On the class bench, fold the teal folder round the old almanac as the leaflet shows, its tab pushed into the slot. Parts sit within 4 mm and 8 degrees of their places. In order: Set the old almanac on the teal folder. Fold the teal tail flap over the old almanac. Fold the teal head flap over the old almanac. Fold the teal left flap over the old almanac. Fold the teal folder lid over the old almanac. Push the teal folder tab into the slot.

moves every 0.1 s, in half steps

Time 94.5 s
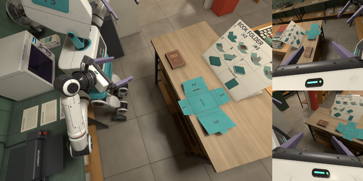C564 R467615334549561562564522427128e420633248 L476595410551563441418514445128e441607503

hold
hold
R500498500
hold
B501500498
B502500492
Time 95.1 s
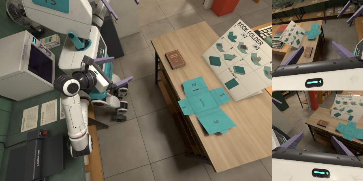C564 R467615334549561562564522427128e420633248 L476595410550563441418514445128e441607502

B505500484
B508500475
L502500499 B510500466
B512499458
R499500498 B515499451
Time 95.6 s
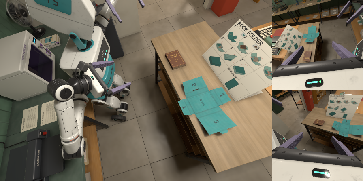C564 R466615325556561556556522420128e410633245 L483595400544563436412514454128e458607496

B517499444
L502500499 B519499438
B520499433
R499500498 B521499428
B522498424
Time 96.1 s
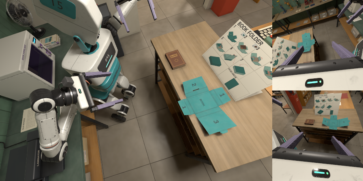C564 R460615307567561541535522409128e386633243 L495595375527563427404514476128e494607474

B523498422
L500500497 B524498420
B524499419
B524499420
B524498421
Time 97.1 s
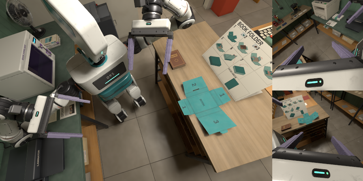C564 R429615273579561497479522405128e332633261 L496595310482563424407514534128e550606393

B516499445
B514499452
L500498503 B512499460
B509500469
B507500477
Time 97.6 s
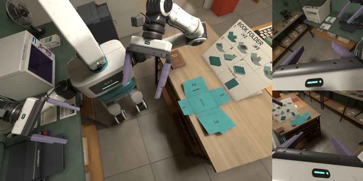C564 R417615267577561483463522410128e319633271 L489595292469563429414514549128e557606364

R501498502 B504500485
R503500500 L501500502
B501500503
B502500511
B504500519
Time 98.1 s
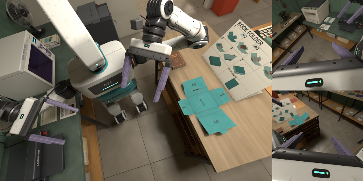C564 R416615266577561482462522410128e319633271 L489595290468563429415514550128e557607362

B505500527
B506500534
L501500502 B507501542
R503498500 B508501549
B510500555
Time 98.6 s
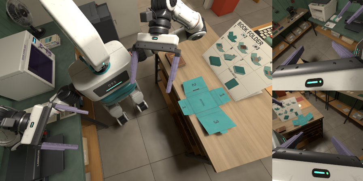C564 R432615262579561493475522406128e334633253 L500595297479563425408514538128e558607377

B511500561
L500500500 B511501566
B512501571
R501500502 B513501574
B513501577
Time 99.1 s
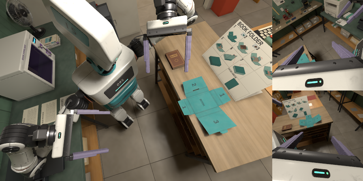C564 R460615261578561514500522403128e368633227 L517595312499563422402514513128e552607405

B513501579
B514501581
L501500502 B514501582
B514501582
B513501580
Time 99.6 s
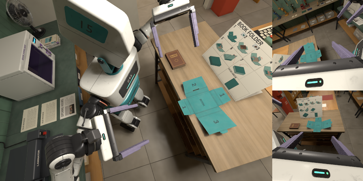C564 R492615269570561537530522407128e415633209 L531595335522563425403514482128e536607434

B513501578
B513501575
B513501572
B512501568
B510501563
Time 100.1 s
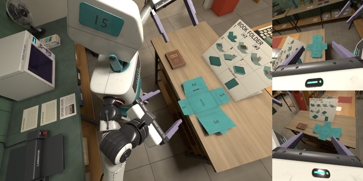C564 R519615285556562555555522419128e462633206 L537595360543563435412514455128e514607456

B509500557
L499500498 B509500551
B508500544
B506500537
B505500530
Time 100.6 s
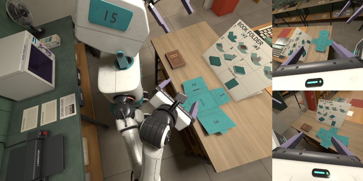C564 R533615299545562565569522431128e492633211 L537595376554563444421514440128e496607466

B504500522
R499500498 B502500514
L500500497
R497500497
hold
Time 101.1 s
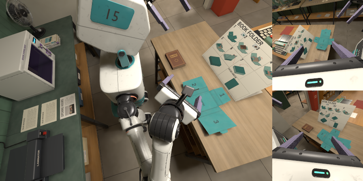C564 R535615303542561567572522434128e498633213 L537595380557563446424514436128e492607468

hold
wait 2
L500500500
hold
hold
R504514523499490498500
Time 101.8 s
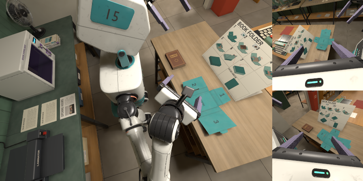C564 R535615303542561567572522435128e498633213 L537595380557563446424514436128e492607468

R509530548499480496500
R514544569498474494500
R516550581498474494500
R518554589498476494500
R519556591498476494500
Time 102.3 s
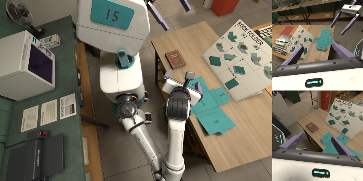C564 R540629324528562574587516453128e511637219 L537595380557563446424514436128e492607468

R518558589498476494500
R518558589499476496500
R518556589498476494500
R521556590498476494500
R521558590498476494500
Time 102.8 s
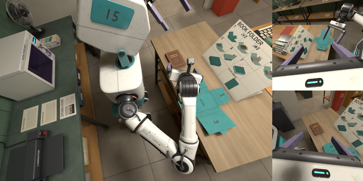C564 R545644349513563577596511475128e529645235 L537595380557563447424514436128e492607468

R520558588498476494500
R520558588498476494500
R521558590498476494500
R522558588499476496500
R521558587498478494500
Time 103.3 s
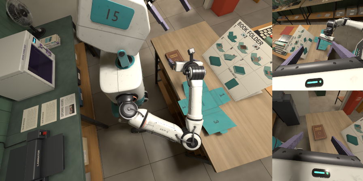C564 R550660374497564577600507498128e541654255 L537595380557563447424514436128e492607468

R520558585498478494500
R520560585499476493500
R519566584499476493500
R515570579498478494500
R509570566498480494500
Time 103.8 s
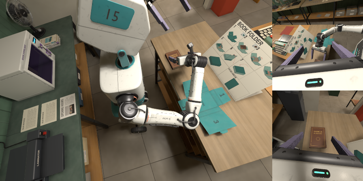C564 R553678396483566573598501521128e545660278 L537595380557563447424514436128e492607468

R504566551499482496500
R501554536499490498500
R501540523
R501522510
hold
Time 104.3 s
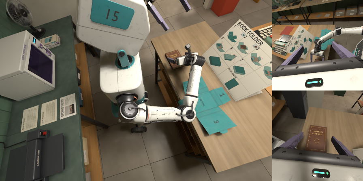C564 R553689404479567571596500527128e544665287 L537595380557563446424514436128e492607468

hold
hold
R499516508
R496534517
R492546522
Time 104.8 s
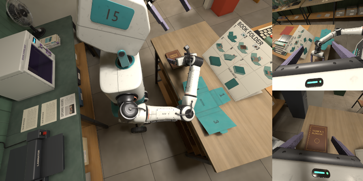C564 R552694406480567571596500527128e543666288 L537595380557563446424514436128e492607468

R492550522
R494546518
R496534514
R496518508
R500504503
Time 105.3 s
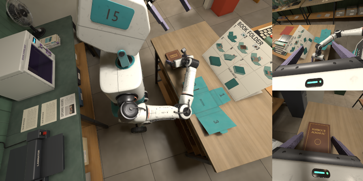C564 R551703410480567571596500527128e541671292 L537595380557563446424514436128e492607468

hold
R502500499500500500466
hold
R500500500
hold
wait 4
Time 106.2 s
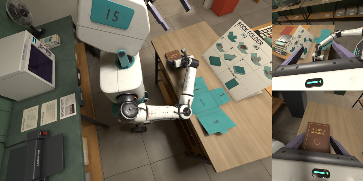C564 R551703410480567572596500527109e541671291 L537595380556563446424514436128e492607468

R500474500
R500446500500502500500
R505418496502510499500
R508408485502520499500 L499504498500500500474
R517412462500530500500 L499522493501504502500
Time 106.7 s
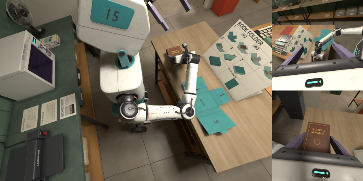C564 R552688408486567573598500519109e544663289 L537595380556563446424514436128e492607468

R526426438501538502500 L501546486501508504460
R535454418501542502500 L505568478500510506460
R538480405501540502500 L506582474500510506460
R539494401501540502500 L505588472501508504460
R538500400500542500500 L505592469501508504460
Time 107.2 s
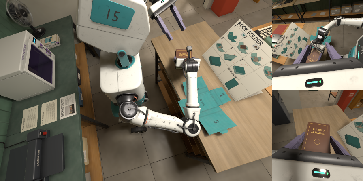C564 R562677386514567573598500481109e543659267 L538614374549565442419511443061e493616471

R538504397500542500500 L507592465501510504464
R538504397500540500500 L507592465500510506460e507532505
R540504395500540503500 L509592464500510506475
R537502395498542501500 L507590462501510504500
R539502394500542500500 L509588458501508504500
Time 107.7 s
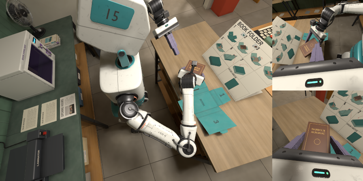C564 R572678357542567562583500444109e534659246 L540640364541568438413507451000e496625472

R539502394500542500500 L509588458501508504500
R537502392500542500500 L509588455501510504500
R536504394500542500500 L512586456500510506500
R536510394500542500500 L511584454500508506500e536532475
R533522399498542501500 L511580454501508504500e538528471
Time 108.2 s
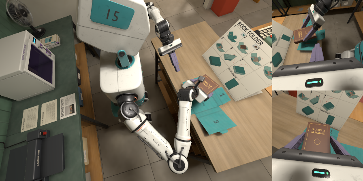C564 R582679328563567541554500416109e523658231 L543664351532570435409502458000e506635466

R527538417500542500500 L511572457501508504500
R521552441500538500500 L507562462501508504500
R510552468500526500500 L505548472500506503500
R502538487497512500500 L504532481
R497520497497504500500 L504516492
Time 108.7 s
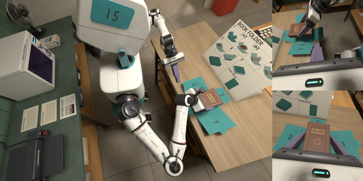C564 R587691314571567521528500404109e518663229 L545679342525571434407500464000e514643459

R499506498500502500500 L502504499
L500500500
hold
R498502501
R500520503
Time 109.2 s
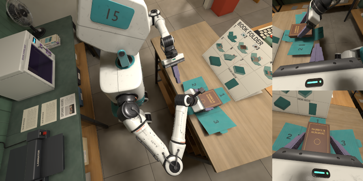C564 R587693314572567520527500404109e518663229 L546680342526571434407500464000e514643459

R500542506e494512500
R501546504
R500540503500500500513
R498522501
hold
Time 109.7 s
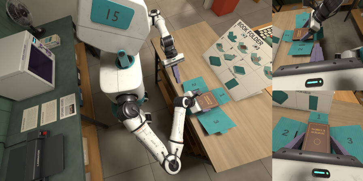C564 R587703314572567521527500404109e517667230 L546680342526571434407500464000e514643459

hold
hold
hold
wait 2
R500472500 L498510476
R500446500500496500460 L496524451
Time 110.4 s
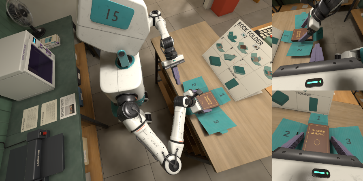C564 R587698315572567521528500404122e517666230 L545681338525571434407500464000e515644458

R502454496500474500460 L494544437
R501476492500452500460 L493560433e539532441
R501482486502444499460 L491570440
R500478484503444500460 L492572457
R500478482503444500460 L495560475
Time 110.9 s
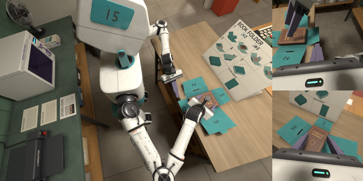C564 R587691311555567550567501425082e507654218 L544699323525571434407500464000e524654443

R498484479502444499460 L495544488
R492500488502444499460 L498524494
R487518500502442499460
R488528510502440499460
R490528513502440499460 L500500500
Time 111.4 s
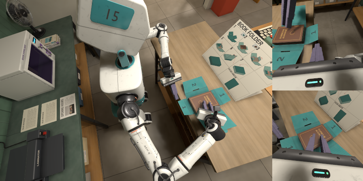C564 R586694310522565572595501470011e507654218 L543703322526571434407500464000e524658442

R490524513502442499478
R492520509502442499500
R494520505500446497500
R496518501499454498500
R497516500499472498500
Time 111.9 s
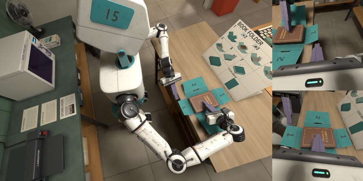C564 R584698312486563576598499518000e523660232 L543703322526571434407500464000e524658442

R499520498
R497522497
hold
R499522496
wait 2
R499522496494500502500
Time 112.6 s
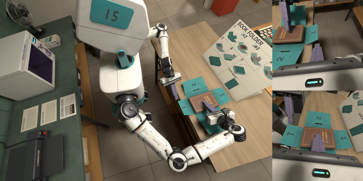C564 R584698312485563577598498520000e524661234 L543703322526571434407500464000e524658442

L503500500
hold
L504500499
hold
hold
hold
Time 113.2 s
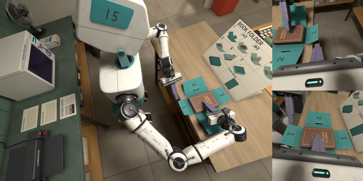C564 R584698312485563576598499521000e524661234 L543703322526571434407500464000e524658442

L504506489
R499524496 L508508478
L510506471
L512500474
L516484484493502498500e505490493
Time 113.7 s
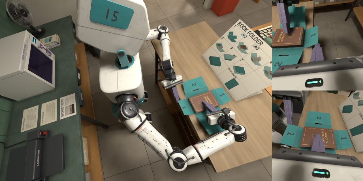C564 R584698312485563576598499521000e524661234 L545704317526571434407500464000e526659436

L519466494489502496500
L524460501489502496500
L528462500492504496500
L534464500496504498500
L537468500497504500500
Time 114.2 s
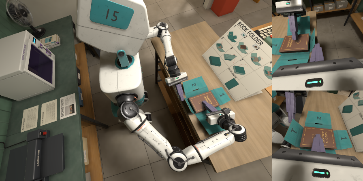C564 R584698312485563577598499521000e524661234 L551694316526565428406500467000e526655439

L541476499
L545484501500502500500
L548492501
L548500501500502500500
L547510502
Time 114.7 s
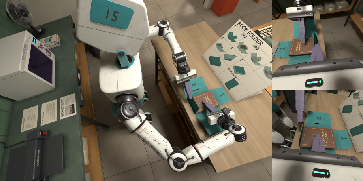C564 R584698312485563577598499521000e524661234 L563690317524564427405500469000e527651438

L544520505
L539530506
L532536504e500510494
L521538503
R500520494494504502517 L510534502
